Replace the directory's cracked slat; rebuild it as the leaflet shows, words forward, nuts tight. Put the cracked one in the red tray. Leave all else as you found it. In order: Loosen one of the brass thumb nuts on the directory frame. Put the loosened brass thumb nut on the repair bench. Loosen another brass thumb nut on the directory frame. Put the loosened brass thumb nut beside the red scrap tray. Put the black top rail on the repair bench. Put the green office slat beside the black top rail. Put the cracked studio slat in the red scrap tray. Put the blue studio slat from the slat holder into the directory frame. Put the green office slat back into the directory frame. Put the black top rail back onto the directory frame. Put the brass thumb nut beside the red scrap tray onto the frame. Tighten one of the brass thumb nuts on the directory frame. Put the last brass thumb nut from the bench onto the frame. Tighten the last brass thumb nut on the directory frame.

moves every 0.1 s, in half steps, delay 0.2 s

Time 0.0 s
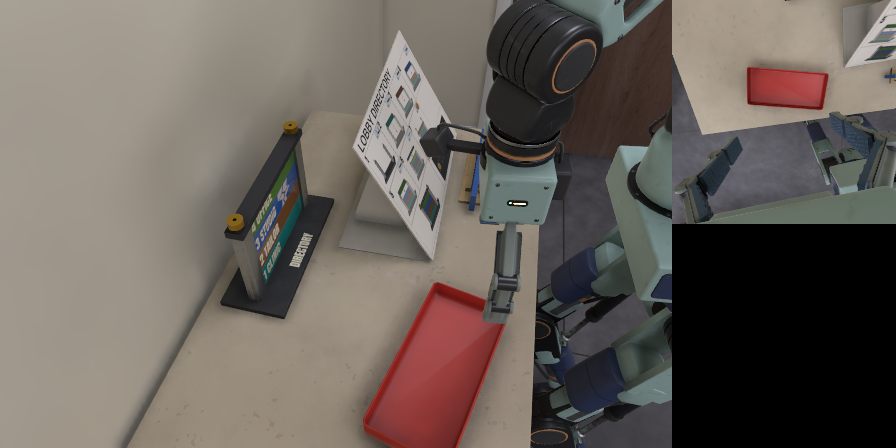C546 R544627352500600500517500599138e614523391

hold
R500494500
R500480500e500482500
R500464500e500464500
R500454500e500456500
R500452500e501458502
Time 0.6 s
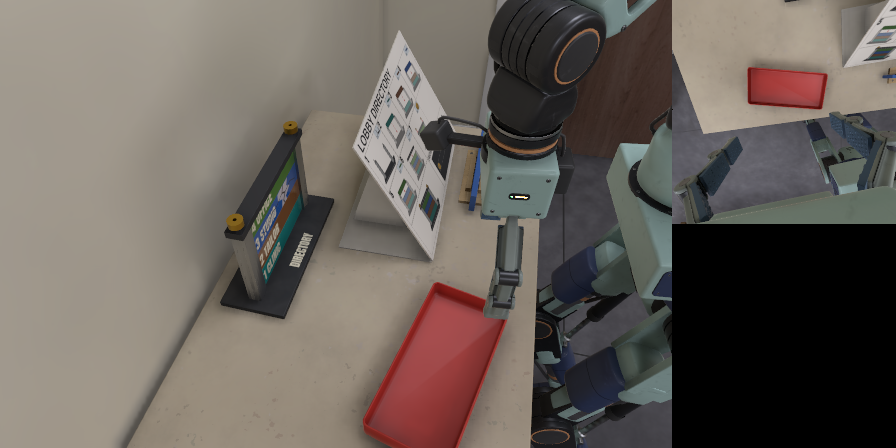C546 R544623352500600500517500599138e615522391

R500456500e501460502
R500468500e499462498
R500484500e496470495
hold
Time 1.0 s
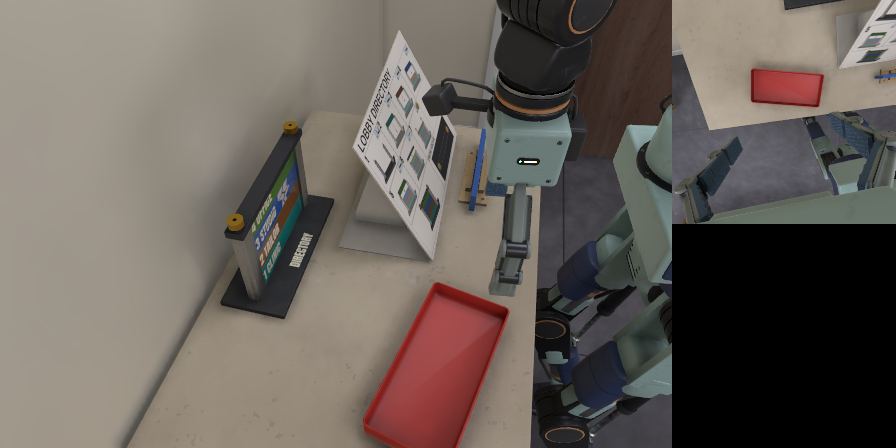C546 R544613352500600500517500599138e615512391

hold
hold
hold
hold
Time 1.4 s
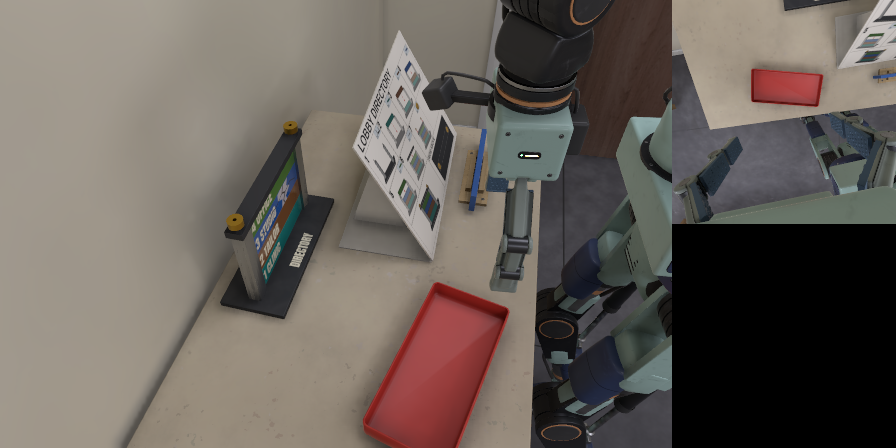C546 R544612352500600500517500599138e614509390

B501504497
B504511489
B507519481
B510525475
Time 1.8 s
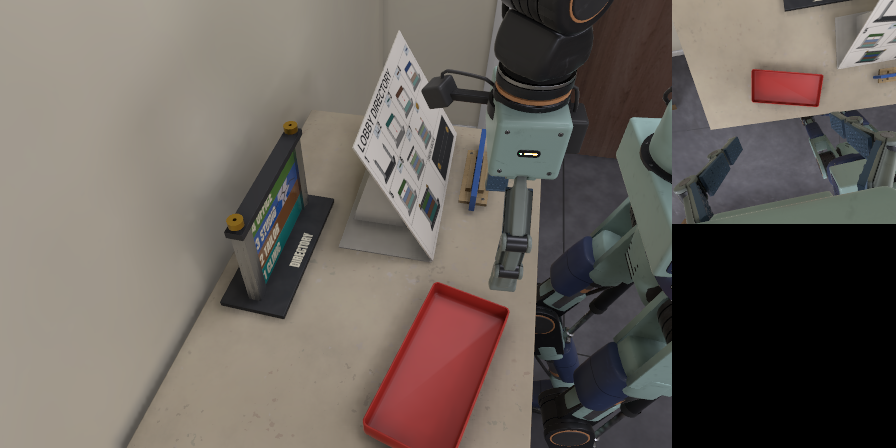C546 R543612351500600500517500598138e614509390

B511528473
B511527473
B509524476
B507518482
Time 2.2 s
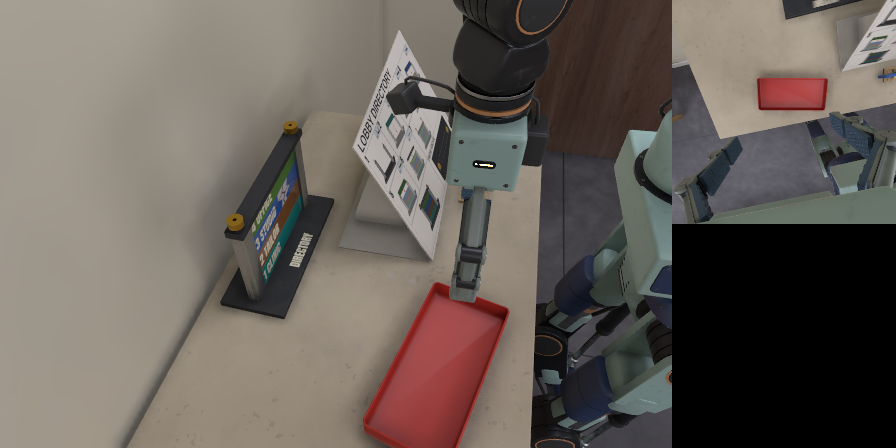C546 R533612348500600500525500597138e608509383

B504510490
hold
hold
hold
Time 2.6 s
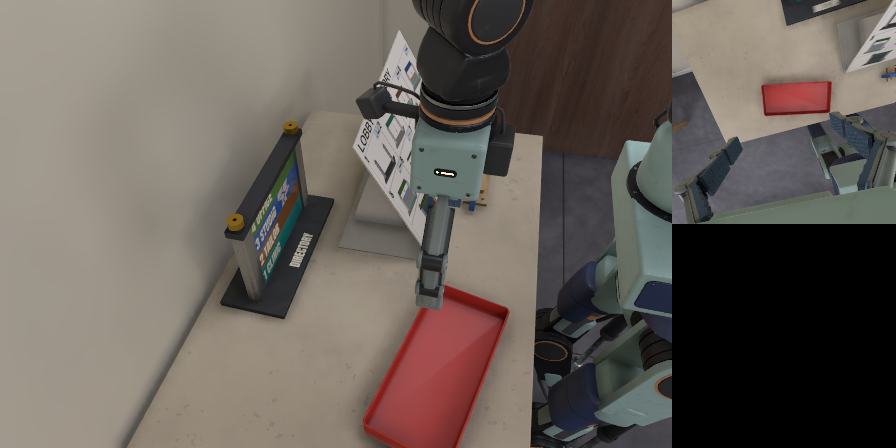C546 R527612347500600500529500596138e602509377

hold
hold
hold
R483502511500502500500
R462506526500506500490
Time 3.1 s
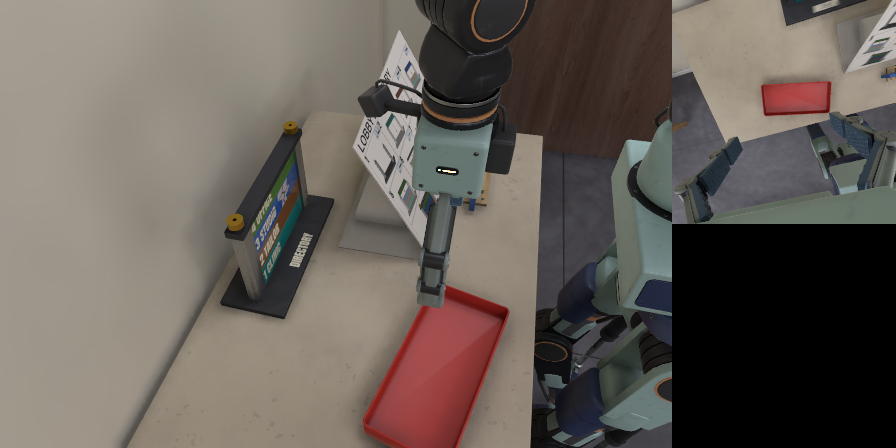C546 R527612347500600500529500596138e602509377

R439512543500520500500
R423514554501536502476
R413514562501552502500
R411514563500562500481
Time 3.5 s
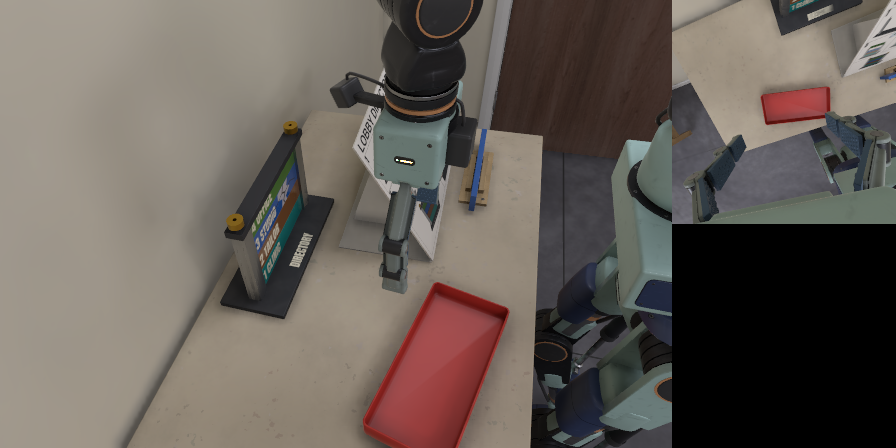C546 R518614354500600500540500592123e597510375

R410516564500566500500
R410516564501568502475
R411516563502568503500
R411514563500570504475
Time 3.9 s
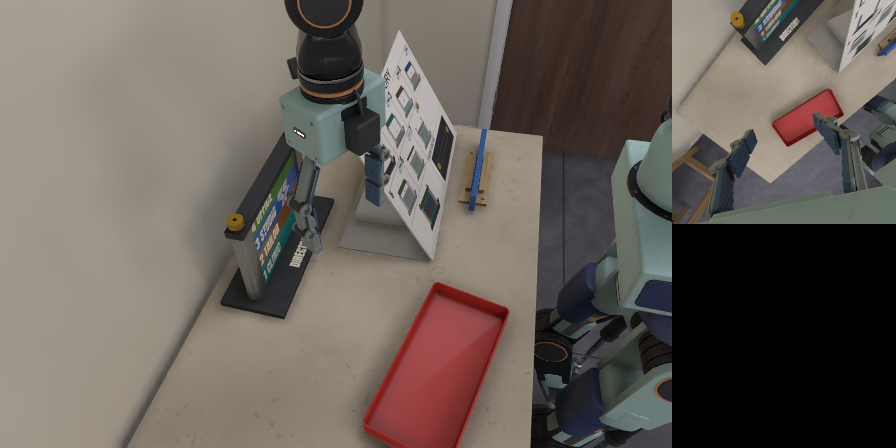C546 R498617368501600500577499564095e581516371

R411516563499568503500
R411518563501568502476
R410524561501568502500
R412528560499562503486
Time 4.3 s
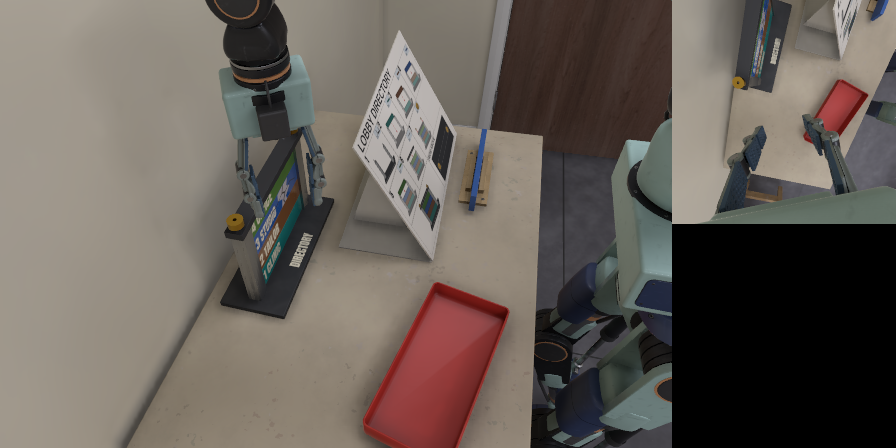C546 R479620382501600500599499516064e564527370

R419534556499546503500
R430540550499530503500
R450540534501516502500
R473536517
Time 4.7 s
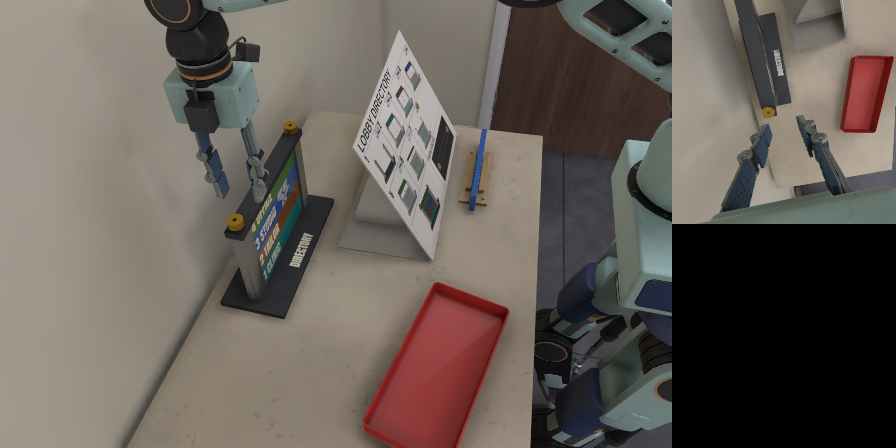C546 R460627395501600500597499475046e546544375

R489520504500500504500
hold
hold
hold
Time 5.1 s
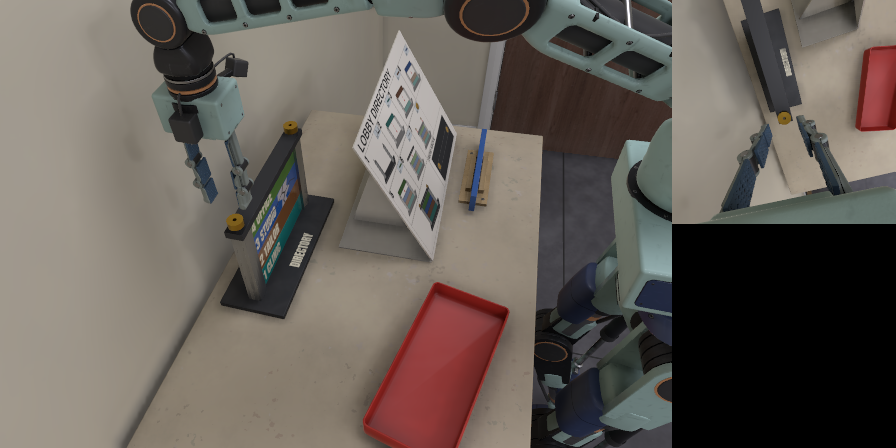C546 R455633399500600500595500470046e540554380

hold
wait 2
R500514500500500500496
R502528499500500500492
R502540499
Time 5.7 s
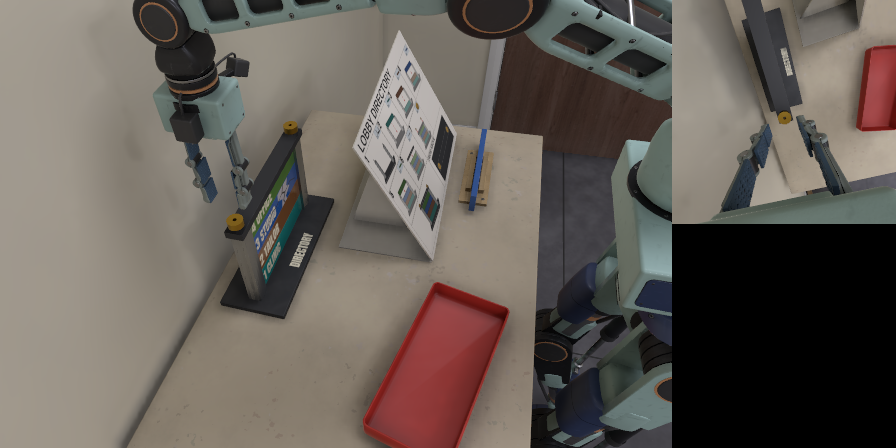C546 R455633399500600500596500470046e540553379

R500542500
R500538500
R500532500
R500526500
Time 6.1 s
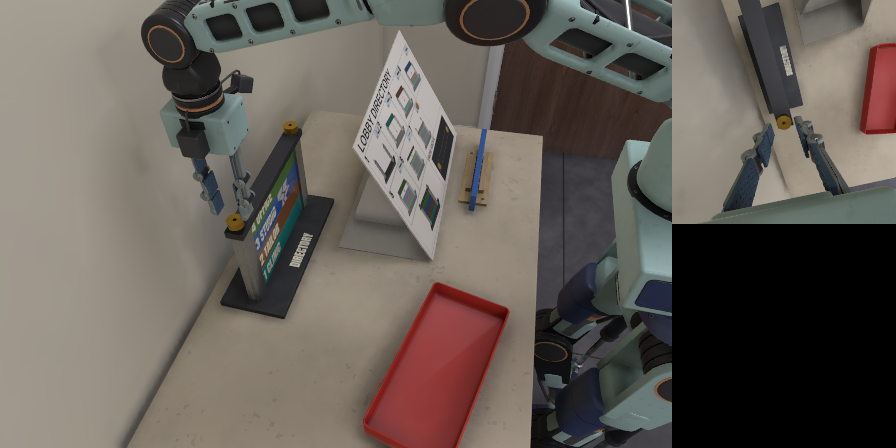C546 R455641399500600500596500470038e539555379

R500520500
R500510500
hold
R500500500
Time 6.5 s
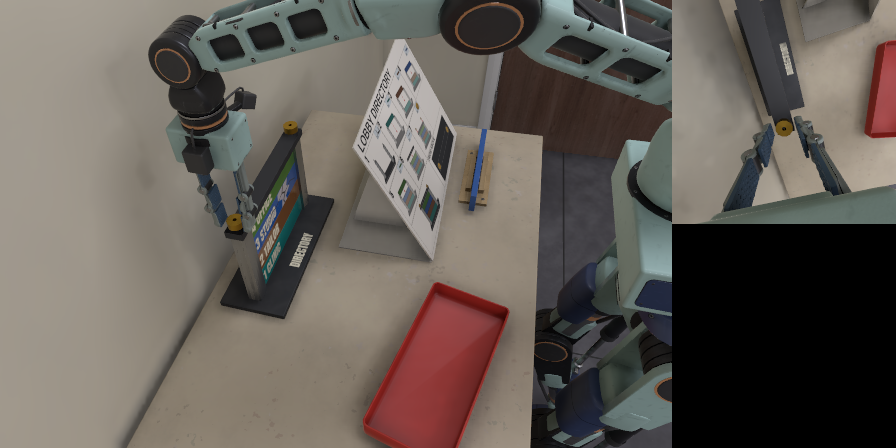C546 R455647399500600500596500471038e538557378

hold
R500500500500500500478
hold
hold
hold
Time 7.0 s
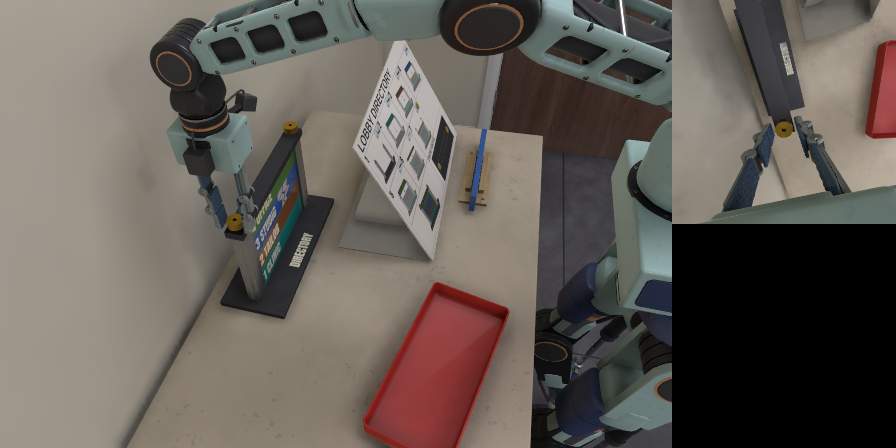C546 R455647399500600500596500471036e538557378

hold
hold
R500500500500494500500
R500500500500466500500e497502499
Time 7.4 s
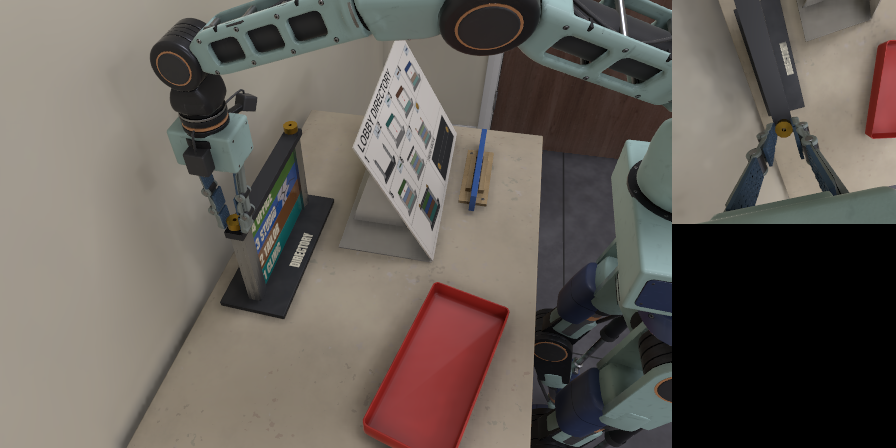C546 R455647399500600500596500471027e538557378

R500500500502432499500
R500500500502404499500
R500500500499390498500
R500500500499384498500
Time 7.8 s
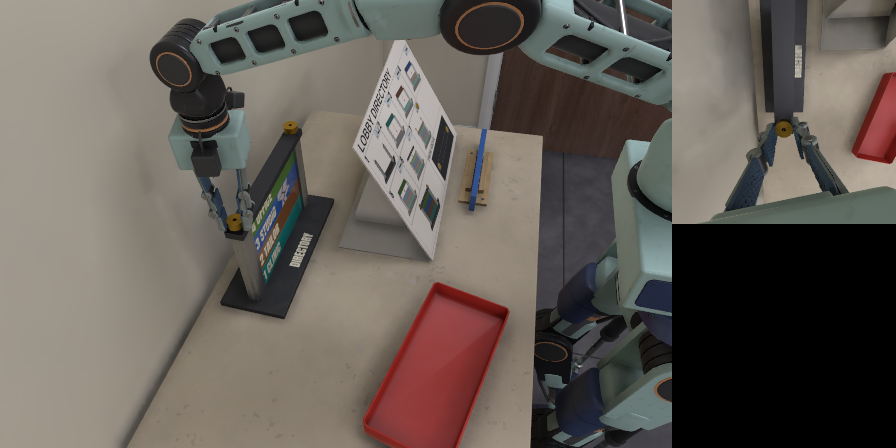C546 R455647399500600501600500506027e538557379

R500500500499382498500
R500500500499384498500
R500500500500384500500
R499500498500382500500
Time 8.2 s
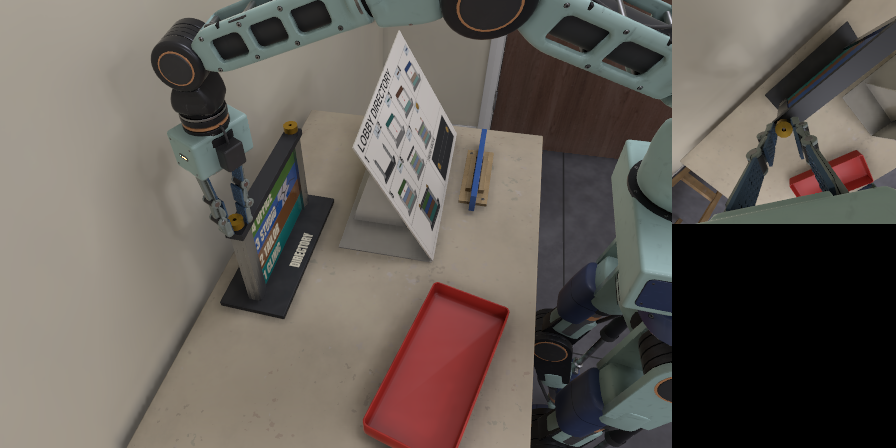C546 R455647399500600500559500581027e539555383

R499500498500382500500
R499500498500382500500
R499500498500382500500
R499500498500382500500
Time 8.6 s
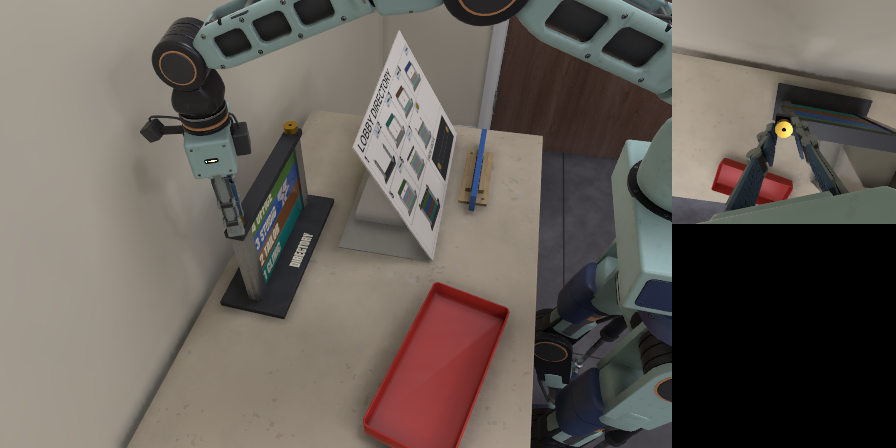C546 R455647399500600500474500596027e539554389

R499498498500380500500
R498498497500382500500
R498498497500386500500e501502513
R500498496498398501500
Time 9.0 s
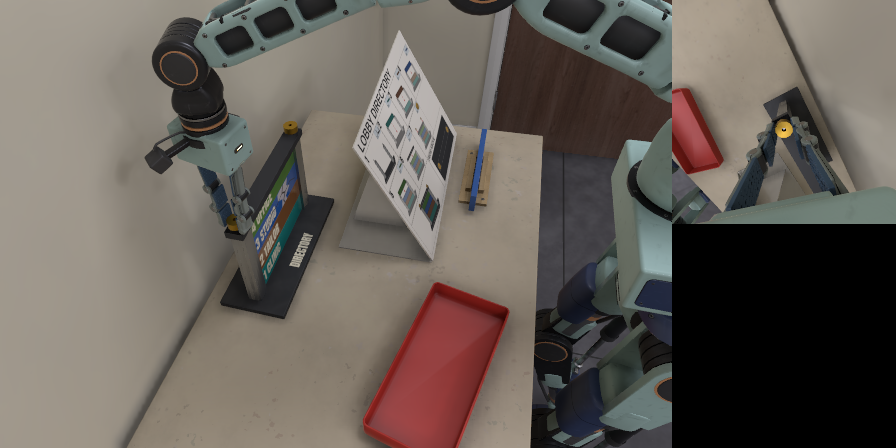C546 R455647399500600500408500539027e539554394

R500498496498416501500
R500498496500450500500
hold
hold
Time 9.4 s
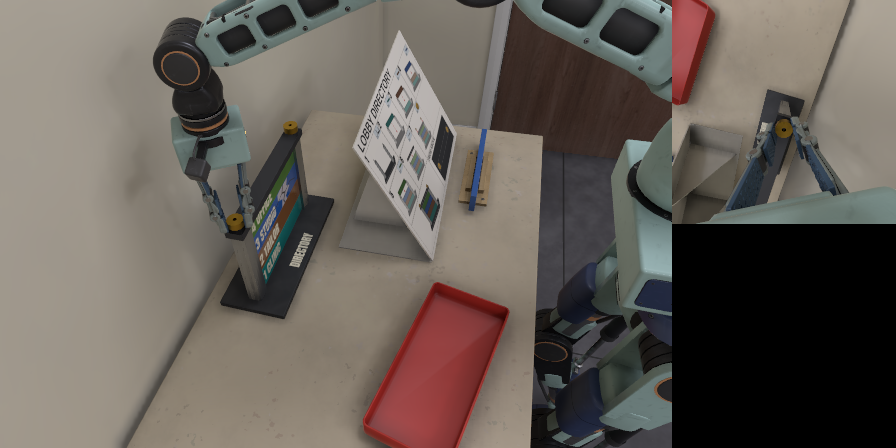C546 R455647399500600501404500470027e540555397

hold
R500498496498500501510
hold
R499500498
hold
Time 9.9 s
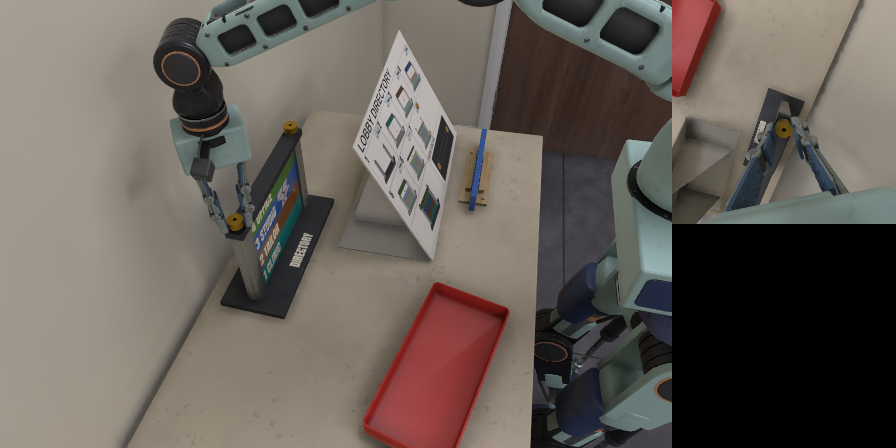C546 R455647399500600500406500467028e540554397

R501502502499514498500
R501500502499538498500
R500500500500566500500
R500500500500592500500
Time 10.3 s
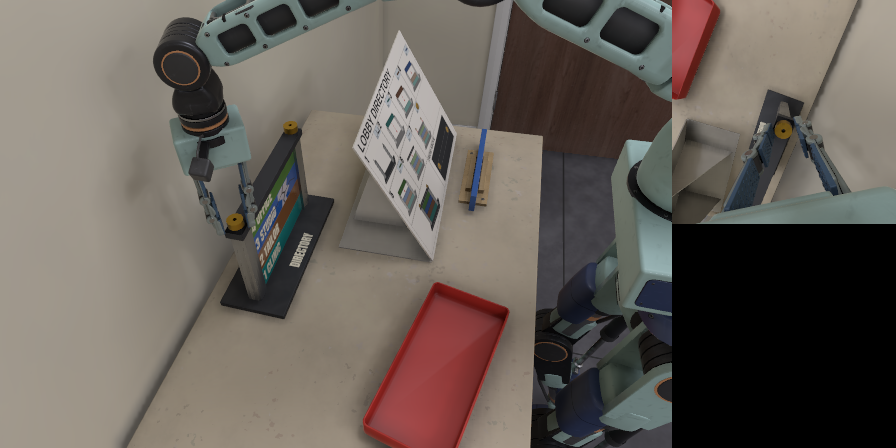C546 R455647399500600500404500471037e540555397

R500500500502608499500
R500500500502612499500
R500500500500612500500
R501500502500612500500
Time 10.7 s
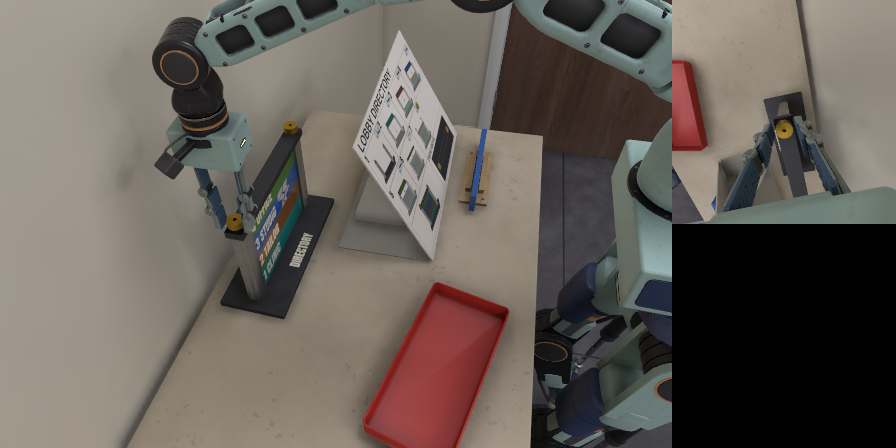C546 R455647399500600500406500535037e539554394

R500500500500614500500
R500500500500612500500
R500500500500612500500
R501500502500614500500
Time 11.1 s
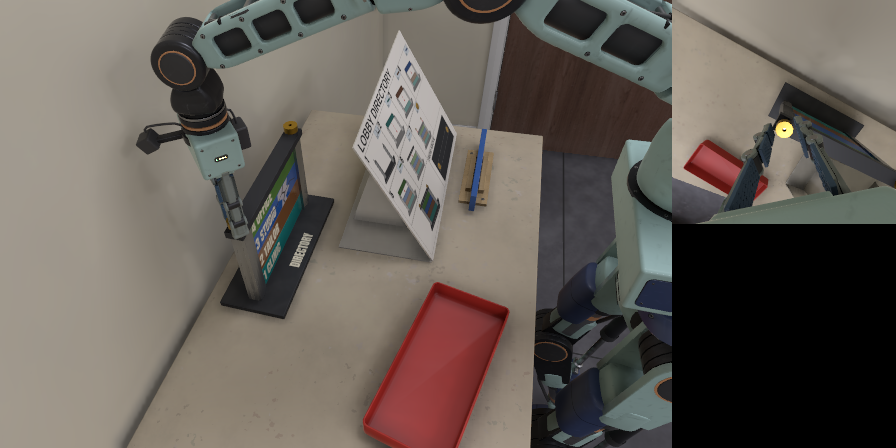C546 R455647399500600500466500594037e539554389

R500500500500614500500
R500502500500614500500
R500500500500614500500e498508471
R500500500500612500500
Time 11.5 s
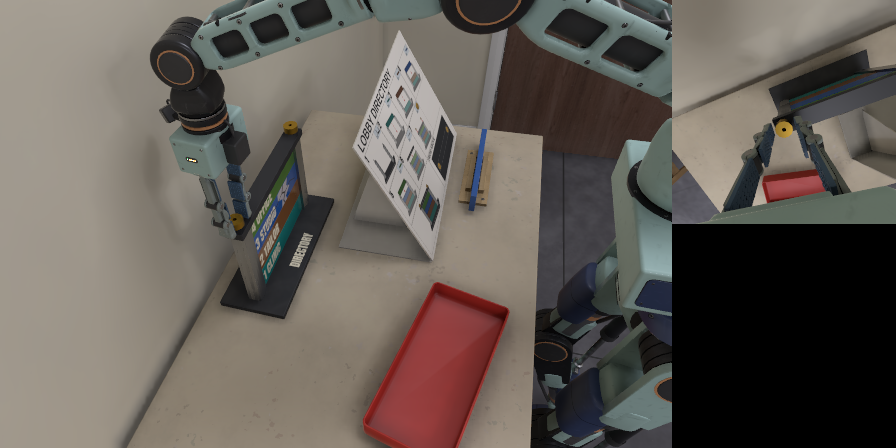C546 R455647399500600500549500587037e539555385

R500500500500612500500
R501500502500612500500
R500500500500614500500
R500500500502614499500
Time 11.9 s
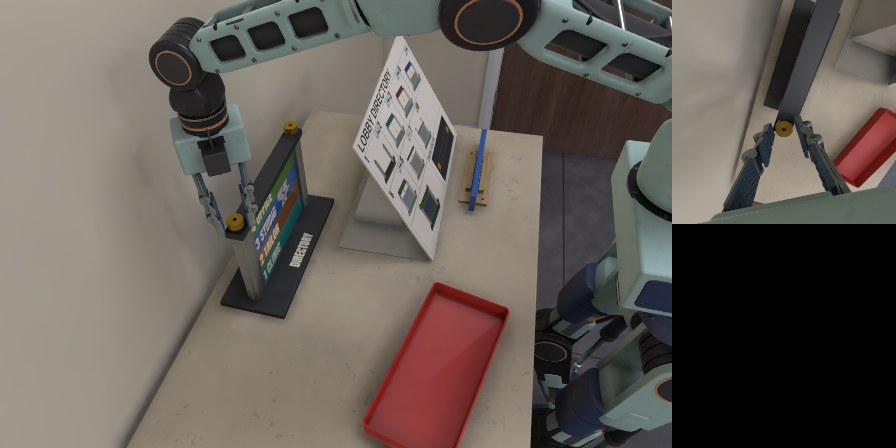C546 R455647399500600500598500520037e538557380

R500500500502602499500
R500500500501578502500
R500500500501548502479
R500500500500520500500
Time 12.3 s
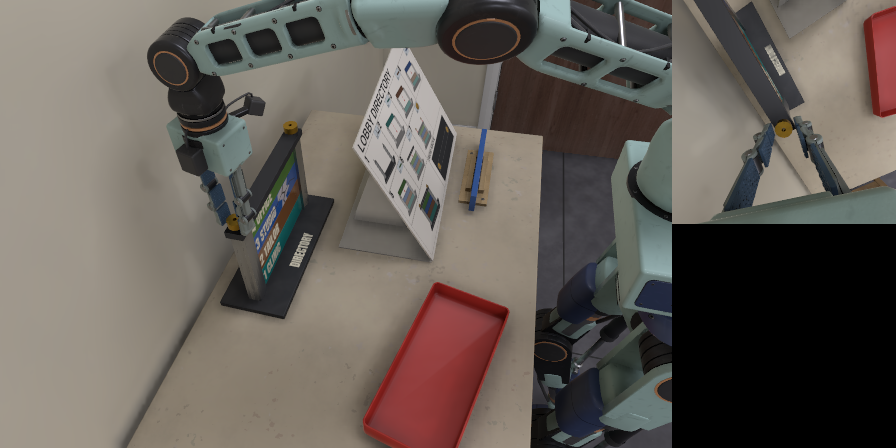C546 R455647399501600500581500441037e538559376

hold
hold
hold
hold
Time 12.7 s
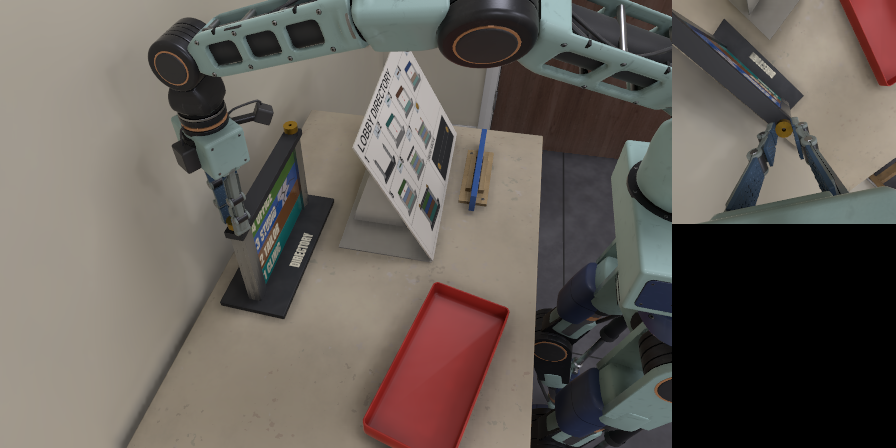C546 R455647399500600500566500425026e538559375

R501500502500488500500
R501500502500464500500
R501500502500434500500
R501500502500408500500
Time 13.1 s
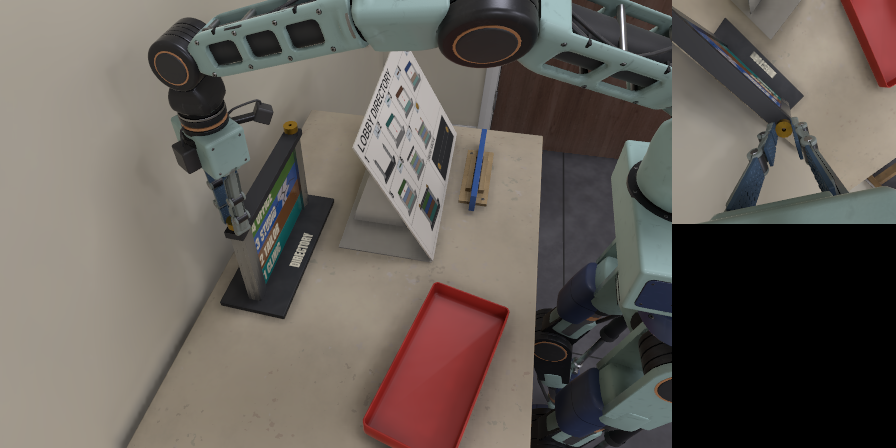C546 R455647399500600500569500427025e538559375

R500500500500390500500
R500500500500386500500
R501500502499384498500
R501500502499386498500
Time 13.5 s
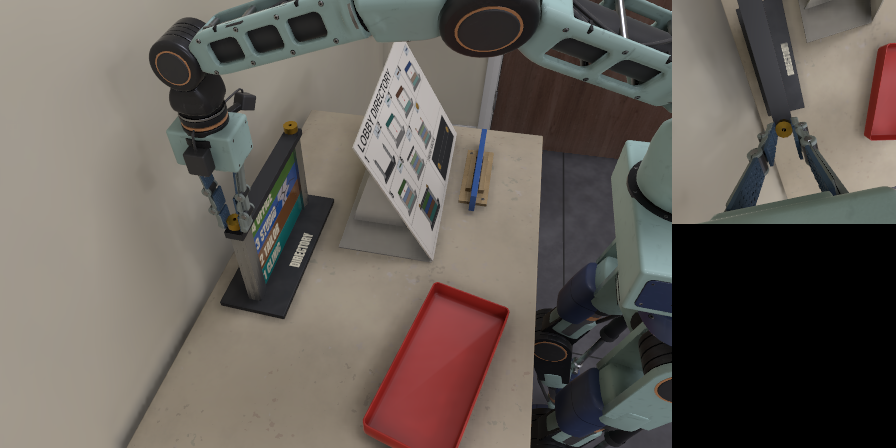C546 R455647399500600500599500483025e538557379

R501500502500386500500
R501500502500386500500e499496514
R500500500500386500500
R500500500500384500500
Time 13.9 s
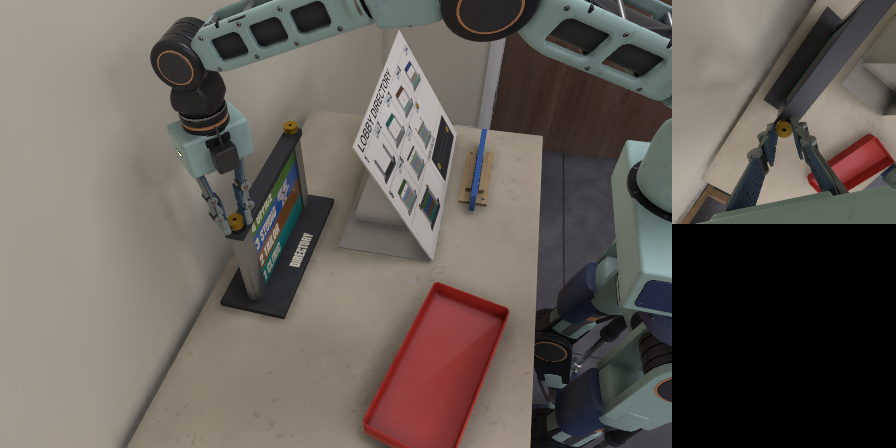C546 R455647399500600500576500565025e539555383

R500500500500386500500
R500500500502384499500
R500500500502384499500
R500500500500386500500
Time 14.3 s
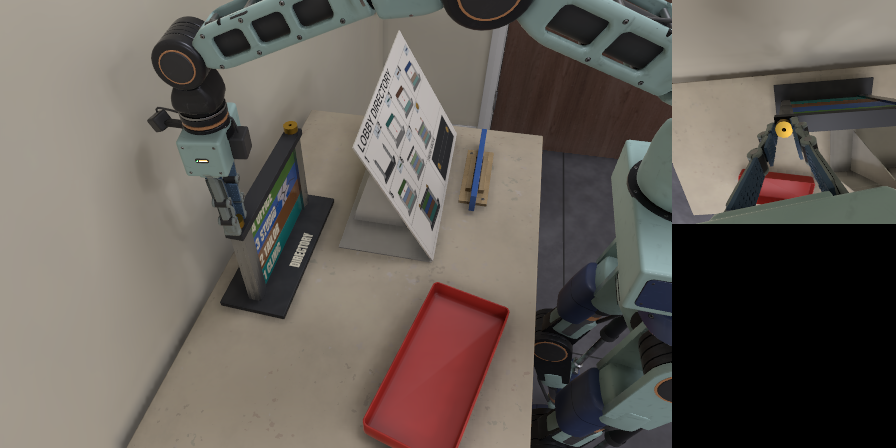C546 R455647399500600500500500600025e539554387

R501500502500386500500
R500500500500386500500
R500500500500398500500
R500500500500422500500
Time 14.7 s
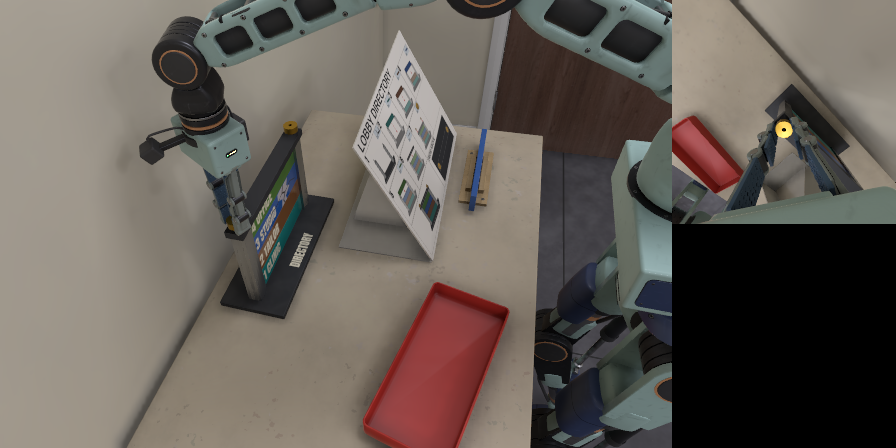C546 R455647399500600500423500564025e540554392

R500500500500450500512
R500500500500478500500
hold
hold
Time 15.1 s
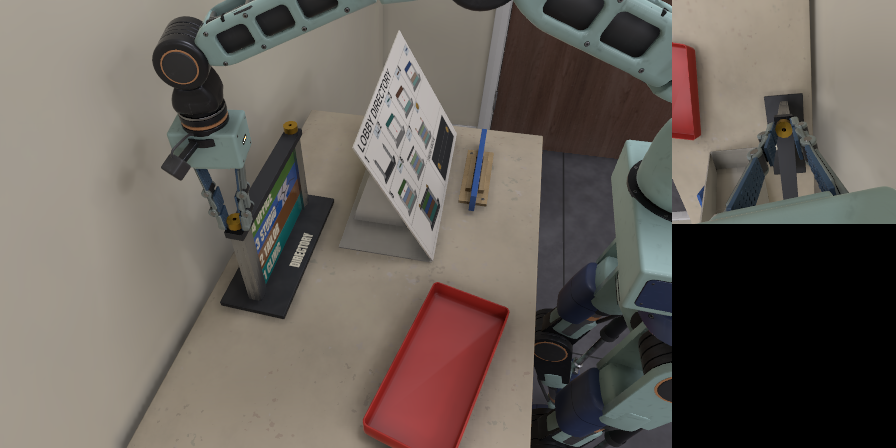C546 R455647399500600500400500508025e540554396

R500500500
hold
R500500500500514500500
R500500500500536500500
R499500498500564500500
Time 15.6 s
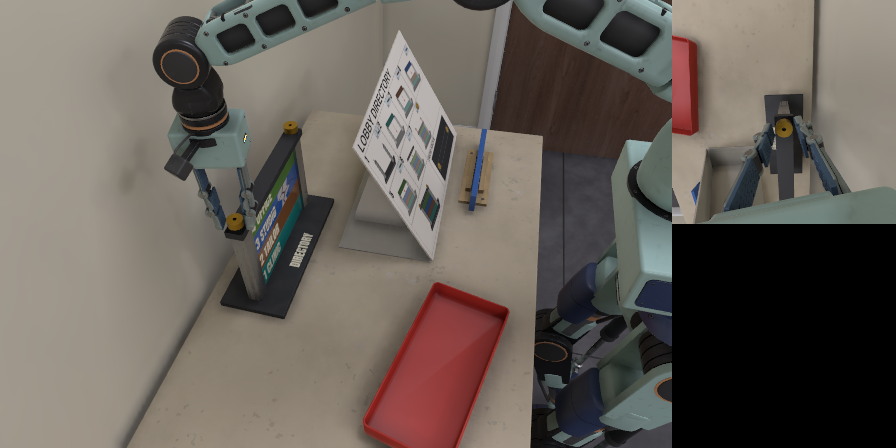C546 R455647399500600500400500506037e540554396

R500500500500592500500
R500500500500610500500
R500500500500614500500
R500500500500616500500
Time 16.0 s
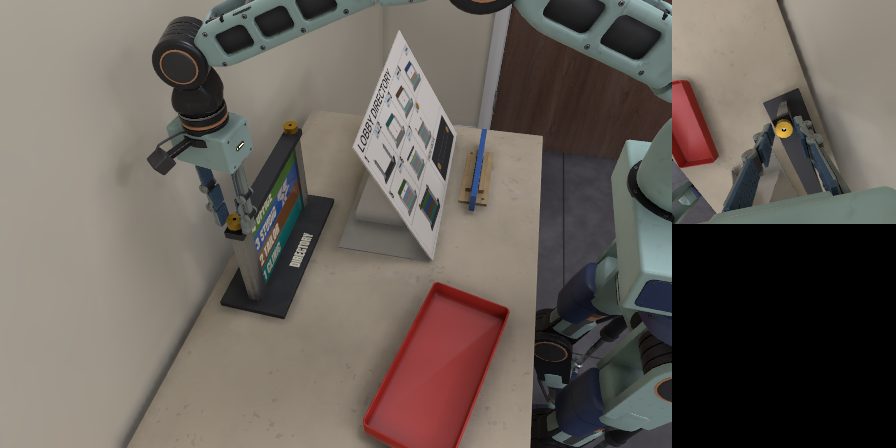C546 R455647399500600500414500551037e540554393

R500500500500616500500
R500500500500614500500
R500500500500612500500e496504472
R500500500500614500500
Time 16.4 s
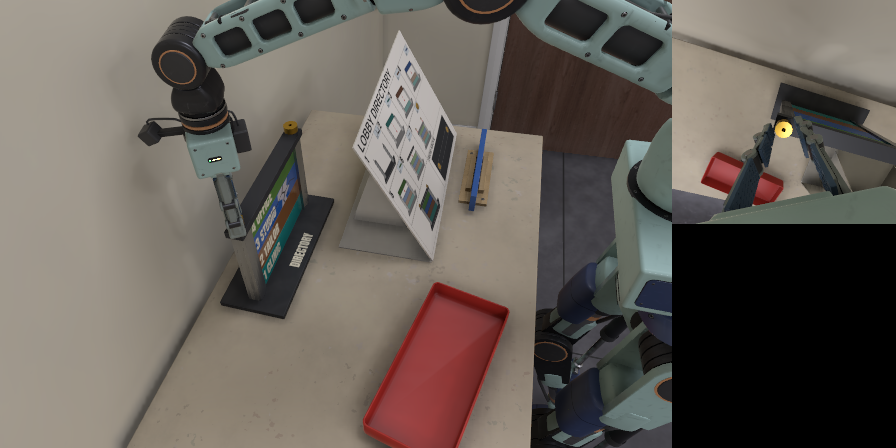C546 R455647399500600500484500599037e539554389

R500500500500616500500
R500500500500614500500
R500500500500614500500
R500500500500616500500
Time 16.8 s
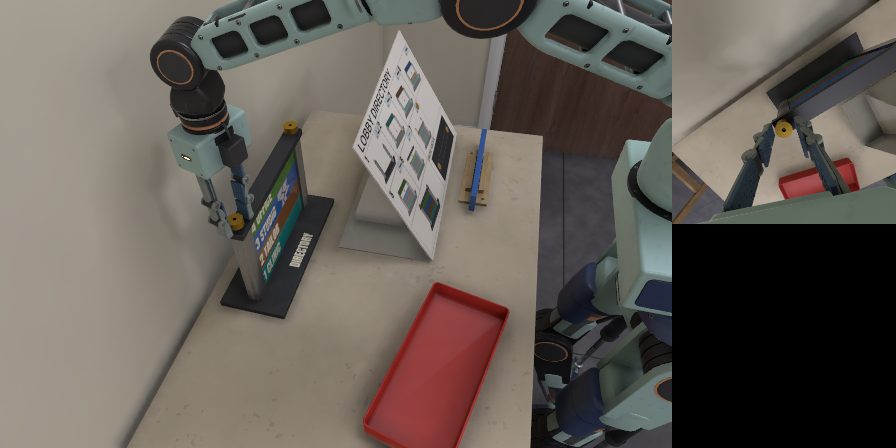C546 R455647399500600500565500576037e539555383

R500500500500614500500
R500500500500614500500
R500500500500614500500
R500500500500600500500
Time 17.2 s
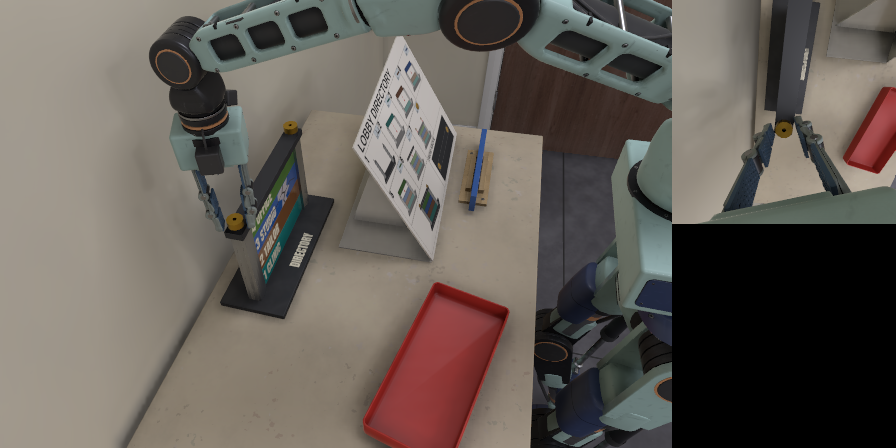C546 R455647399500600500600500499037e538557379

R500500500500580500500
R501500502502548499479
R500500500502520499500
hold
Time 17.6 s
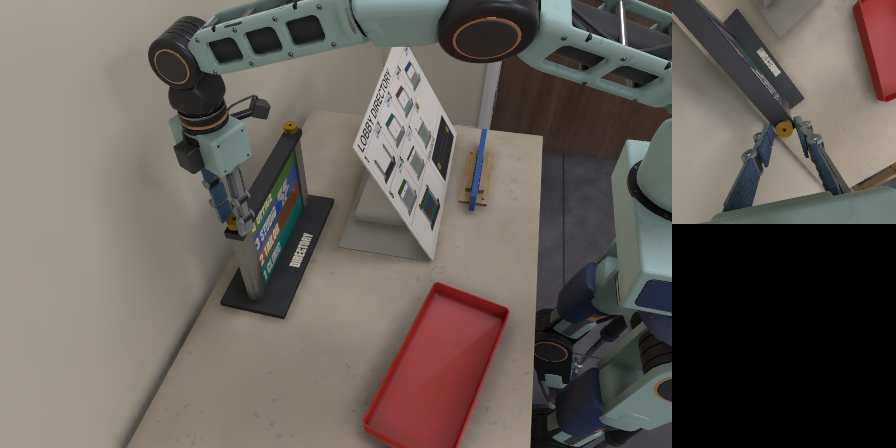C546 R455647399500600500572500431037e538558376

hold
hold
hold
hold
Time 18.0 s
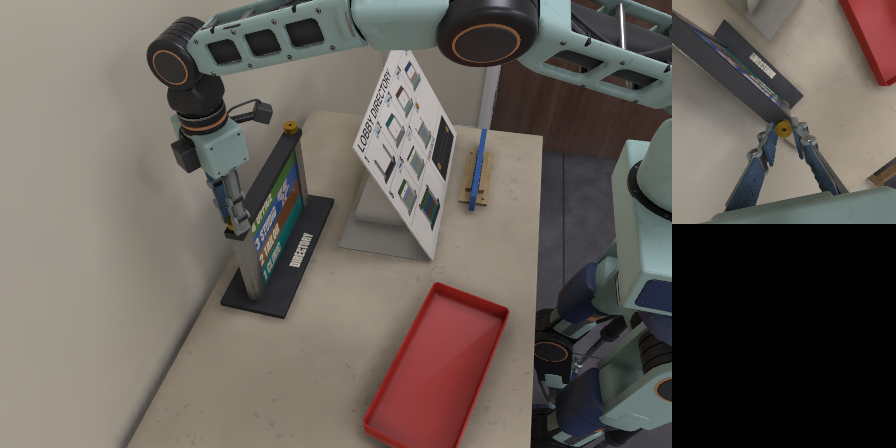C546 R455646399500600500566500425025e538559376

hold
R501502502500476500500
R501502502500448500500
R501502502500418500500
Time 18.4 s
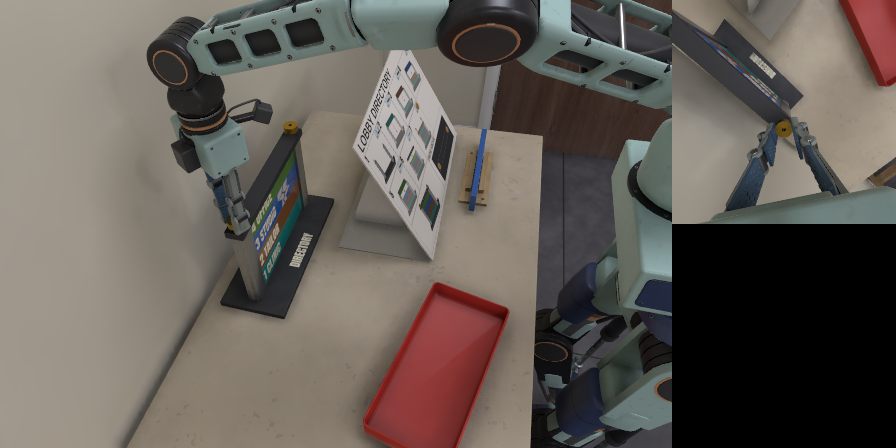C546 R455646399500600500566500425025e538559376

R501502502500396500500
R501502502500388500500e501494511
R501502502500388500500
R501502502499386498500
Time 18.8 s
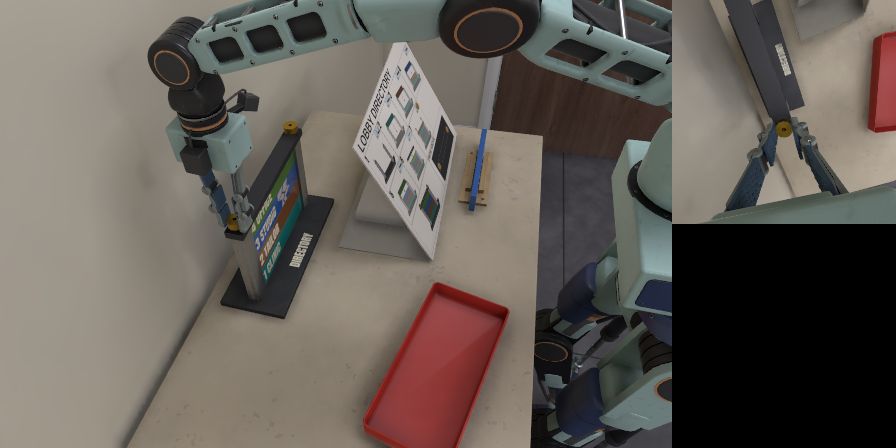C546 R455646399500600500597500474025e538557378

R501502502499386498500
R501500502499386498500
R501500502499386498500
R501500502500386500500
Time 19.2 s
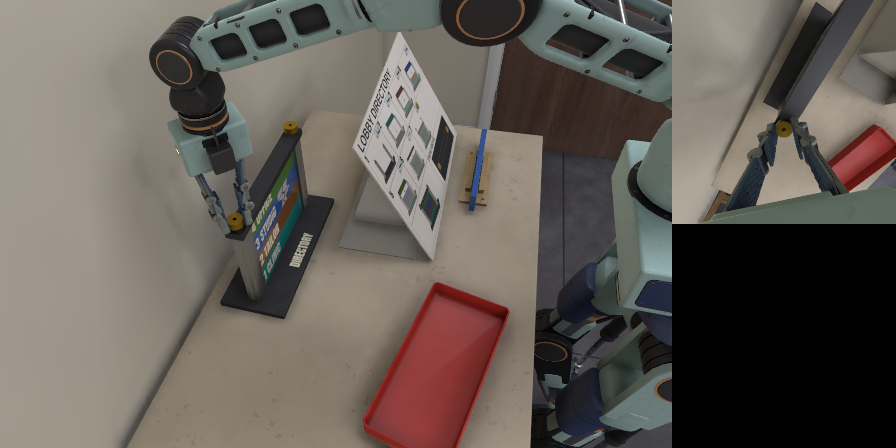C546 R455646399500600500583500556025e539556382

R501500502500384500500
R501500502500386500500
R500500500500386500500
R500500500500386500500
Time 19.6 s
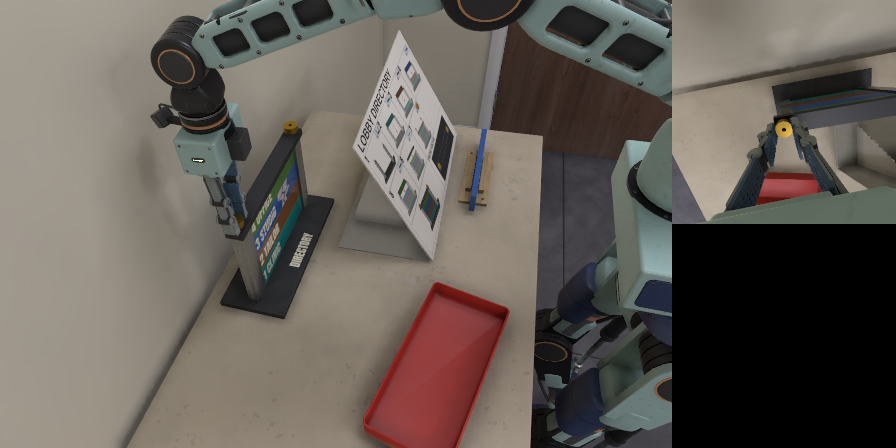C546 R455646399500600500509500600025e539554387

R500500500500386500500
R501500502500386500500
R501500502500392500500
R501500502500408500500
